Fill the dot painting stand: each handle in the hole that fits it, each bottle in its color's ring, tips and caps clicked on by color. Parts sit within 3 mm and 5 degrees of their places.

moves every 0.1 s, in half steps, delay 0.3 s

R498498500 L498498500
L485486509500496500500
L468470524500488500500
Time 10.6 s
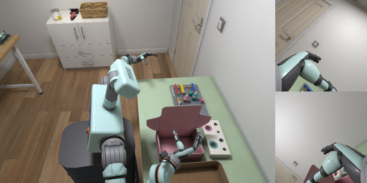C546 R547666348513490599599502487081t513490603i518589604m503590605e483719265 L519687509566487426429524433081t513510603i518411604m503411605e428752501

L453458535500482500500
L445450542500478500500
L443448544500476498500
L445448544500478498500
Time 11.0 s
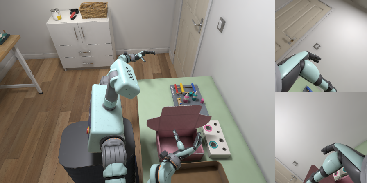C546 R547666348513491599599502487081t513490603i518589604m503590605e483719265 L515683513570488430433524429081t513510603i518411604m503411605e425750502

L445448546500478498500e469470508
L443448546500476498500e470470506
L447452542498478500500e470468506
L453456535498482500500
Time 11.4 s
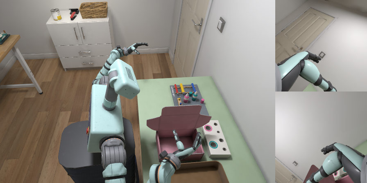C546 R547666348513490599599502487081t513490603i518589604m503590605e483719265 L503672523581488443446524419081t513510603i518411604m503411605e416742505

L468470524500486498500
L487486511
hold
L498498498
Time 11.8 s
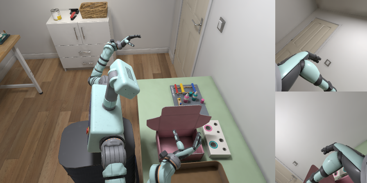C546 R547666348513491599599502487081t513490603i518589604m503590605e483719265 L492663532589488456459524412081t513510603i518411604m503411605e409735506

hold
R494490498e494488498 L496492500e492490499
R492476497500500498500e484466493 L494478500e476468496
R492462499e477444490 L492464497500500498500e466448496
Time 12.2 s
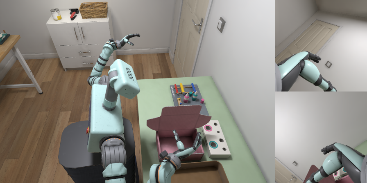C546 R547666348513491599599502487081t513490603i518589604m503590605e483719265 L492662533589487457461524411081t513510603i518411604m503411605e408734506

R492452499e477430490 L490452497e466436498
R494444498e481422491 L494446500e468426502
R498446498500500500500e483424491 L498446500e474426504
R500454500e484432493 L500452500500500500500e478436504
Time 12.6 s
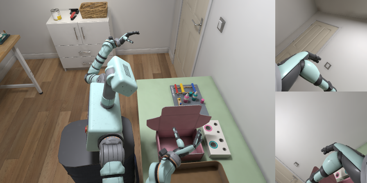C546 R546660348513490599599501487081t513490603i518589604m503590605e480712264 L491656533589486457461524411081t513510603i518411604m503411605e404727505

R500460498e488444495 L500460500e484448503
R500464498e490450497 L500464500e486452501
R500460500e490446497 L500460500e484448503
R500458500e490442497 L498460500e486446503
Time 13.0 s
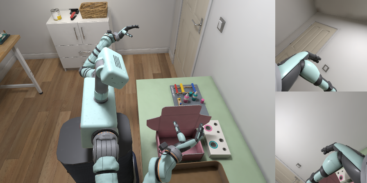C546 R545649348513490599599501487081t513490603i518589604m503590605e476696262 L490645533589486457461525411081t513510603i518411604m503411605e398712506

R500460498e490442497 L498460500e486446503
R500462498e490444497 L500460500500500502500e484444503
R502472500e490450497 L502470500e486450501
R502486500500502502500e492466499 L504484498e488466499
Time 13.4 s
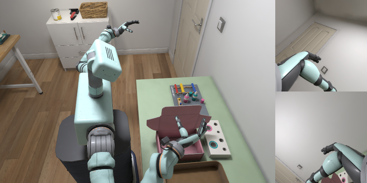C546 R546640348513490599599501487081t513490603i518589604m503590605e474684261 L491637533589486457461525411081t513510603i518411604m503411605e394701507

R502496498
hold
R500496500 L500496500
hold
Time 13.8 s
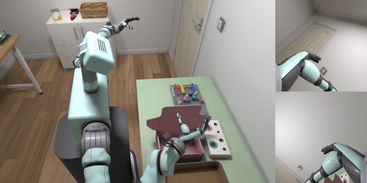C546 R546636348513490599599502487081t513490603i518589604m503590605e472673261 L491632533589487457461524411081t513510603i518411604m503411605e391690507

hold
B500500498
B499501493
B498503486
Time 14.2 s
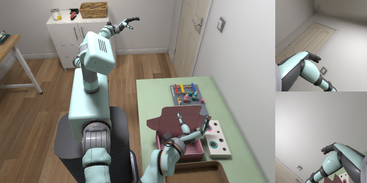C546 R547636348514490599599502487081t513490603i518589604m503590605e472674261 L492632533589487457461524411081t513510603i518411604m503411605e391690507

B498504478
B498505470
B497507463
B496508456
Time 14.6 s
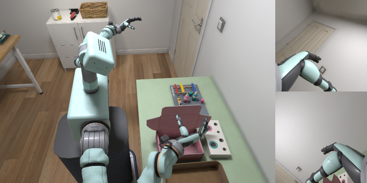C546 R544636344518490598598502482081t513490603i518589604m503590605e466673260 L497632531587487453457524413081t513510603i518411604m503411605e396690509

B495509450
B495510444
B495511438
B494512434
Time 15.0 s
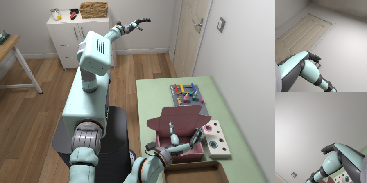C546 R535636333530490595595502470081t513490603i518589604m503590605e446673261 L513632525580487442446524419081t513510603i518411604m503411605e409690517

B493513430
B494513426
B494514422
B493514421
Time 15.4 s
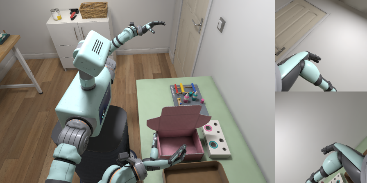C546 R518636319549490587587502451081t513490603i518589604m503590605e416673266 L535632512567487427431524432081t513510603i518411604m503411605e432690524

B493514419
B493515419
B493515419
B493515419
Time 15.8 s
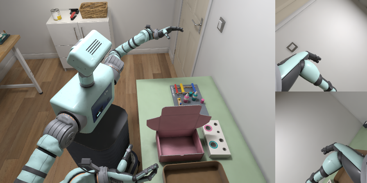C546 R497636309566490574575502434081t513490603i518589604m503590605e391673276 L555632493550487414418524448081t513510603i518411604m503411605e453690527

B493514420
B493514423
B494514426
B494513430
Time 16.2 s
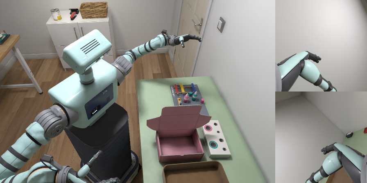C546 R468636302584490553553502415081t513490603i518589604m503590605e353673303 L574632463524487404407524473081t513510603i518411604m503411605e490690523

B494511434
B495511438
B495510444
B495509450
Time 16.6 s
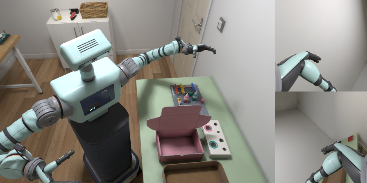C546 R447636302593490535536502407081t513490603i518589604m503590605e337673322 L582632439505487401403524492081t513510603i518411604m503411605e509690516

B496508457
B497507463
B497505470
B498504478
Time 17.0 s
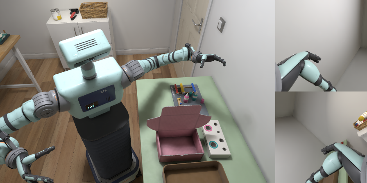C546 R429636305598490520520502402081t513490603i518589604m503590605e323673345 L585632418489487402403524508081t513510603i518411604m503411605e526690505

B499503485
hold
hold
hold
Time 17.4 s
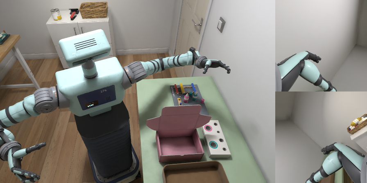C546 R420636308599490511511502401081t513490603i518589604m503590605e317673359 L586632407480487403404524517081t513510603i518411604m503411605e536690497

hold
hold
hold
Lm500502500
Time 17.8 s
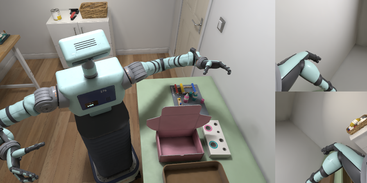C546 R420636308599490511511502401081t513490603i518589604m503590605e317673359 L586632406480487403404524517081t513510603i518411604m503411605e536690497

Li498500500m500517498
Li496500500m500540486
Li496500500m501548466
Li497500500m502535461
Lm502515470
hold
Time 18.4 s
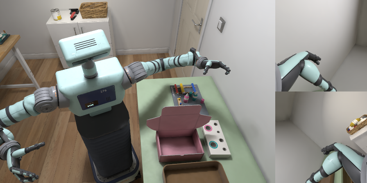C546 R420636308599490511511502401081t513490603i518589604m503590605e317673359 L586632406480487403404524517073t513510603i515411604m503438599e536690497

hold
L504496526510498501500t500499500i500501500
L506500551520496499500t500494501i500506501
L498516562528496500500t500488501i500511501
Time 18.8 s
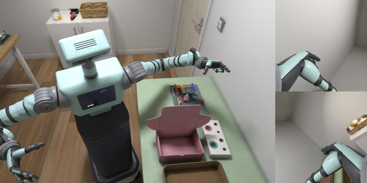C546 R420636308599490511511502401081t513490603i518589604m503590605e317673359 L586632406480487403404524517061t513511603i513411604m505463564e536690497

L492534562532494500500t500485501i500515501
L490546557536494499500t500487500i500514500
L490556553536494499500t500492500i500503500
L492560550536494501500t500488500i500512500m500500499
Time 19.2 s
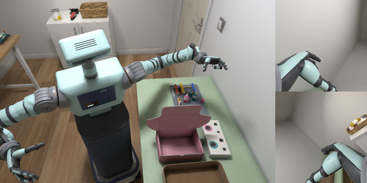C546 R420636308599490511511502401081t513490603i518589604m503590605e317673359 L586636417483503402404521517049t513502604i513420605m506463563e529687504

L495560548536494501500t500497500i500503500m499500500
L495562548536494501500t500490499i500511499m500500499
L494562550536494501500t500501500i500499500m500501500e463500513
L494562550538494501500e471510506
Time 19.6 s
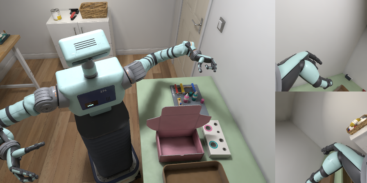C546 R420636308599490511511502401081t513490603i518589604m503590605e317673359 L585648427487526404403517517033t513491605i513429605m506463562e521686508

L496562550538494501500m500500501e476514502
L498562550536494501500e478512500
L500562550536494501500e476504504
L500562550538494501500e475500506
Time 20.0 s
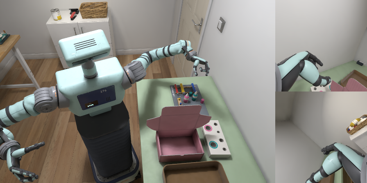C546 R420636308599490511511502401081t513490603i518589604m503590605e317674359 L583663438492551415402512516026t513487604i513434605m505464562e512686511

L500564550538492501500e480514499
L500562550536492499500e482518495
L502562550536494501500e482510499
L502564550538494501500
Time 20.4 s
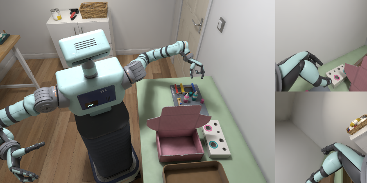C546 R420636308599490511511502401081t513490603i518589604m503590605e317673359 L583679450495573431401507514028t513489605i513433605m505463563e506688512

L502564552538494501500
L502564552536492501500
L502564550536492499500e485520491
L503564548538494499500e487526487
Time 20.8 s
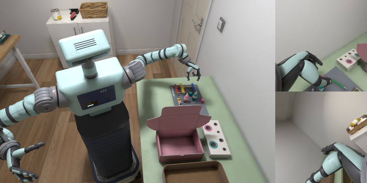C546 R420636308599490511511502401081t513490603i518589604m503590605e317673359 L584694462498589454401503510028t513489605i513433605m505463563e502692511

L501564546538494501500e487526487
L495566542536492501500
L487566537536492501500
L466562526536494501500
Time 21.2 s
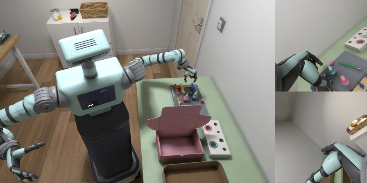C546 R419636308599490511511502401081t513490603i518589604m503590605e317673359 L584709475500598480400501506028t513489605i513433605m505463563e498696509

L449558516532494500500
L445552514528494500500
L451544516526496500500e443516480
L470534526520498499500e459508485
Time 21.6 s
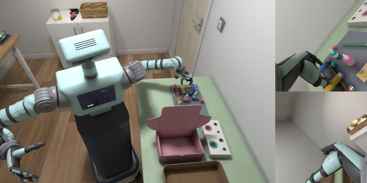C546 R420636308599490511511502401081t513490603i518589604m503590605e317673359 L579726484500600510400500500028t513489605i513433605m505463563e488704504

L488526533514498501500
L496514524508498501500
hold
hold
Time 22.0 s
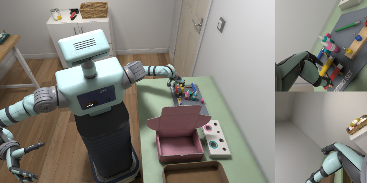C546 R419636308599490511511502401081t513490603i518589604m503590605e317673359 L570735488500597526400501497028t513489605i513433605m505463563e479707501

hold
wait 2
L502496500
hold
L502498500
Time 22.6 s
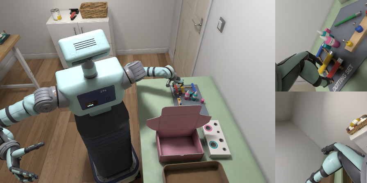C546 R419636308599490511511502401081t513490603i518589604m503590605e317673359 L569737492499596529400500496028t513489605i513433605m505463563e478707500

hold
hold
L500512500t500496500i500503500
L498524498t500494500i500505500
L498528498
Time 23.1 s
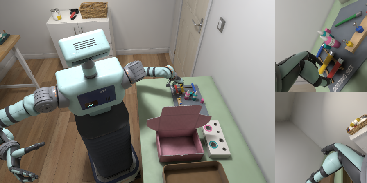C546 R419636308599490511511502401081t513490603i518589604m503590605e317673359 L570736491499596529400500496028t513489605i513433605m505463563e478707500

L500528500t500495500i500505500
L500524500t500496500i500505500
L500518500t500496500i500505500
L500510500t500496500i500505500
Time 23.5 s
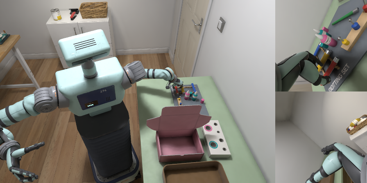C546 R419636308599490511511502401081t513490603i518589604m503590605e317673359 L569743491499596529400500496021t513484605i513438605m505463563e476710497

L500506500t500495500i500505500
Lt500495500i500505500
Lt500495500i500505500
Lt500495500i500506500
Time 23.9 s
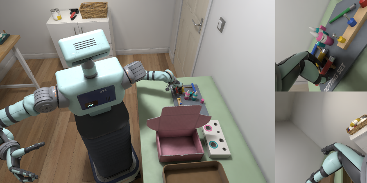C546 R419636308599490511511502401081t513490603i518589604m503590605e317673359 L569746491499596529400500496014t513480605i513443606m505463563e476711496

Lt500495500i500506500
Lt500495500i500501500
Lt500495500i500500499
L500492500t500496499i501507498m500500499
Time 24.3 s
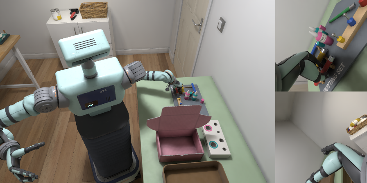C546 R419636308599490511511502401081t513490603i518589604m503590605e317673359 L569746491499596529400500496005t513474605i513448606m505463563e476711496

L502486500t500493497i501512496m500500497
L502478502t500490496i502516495
L500472502t501488496i502513496m500500497
L500470500m500500497
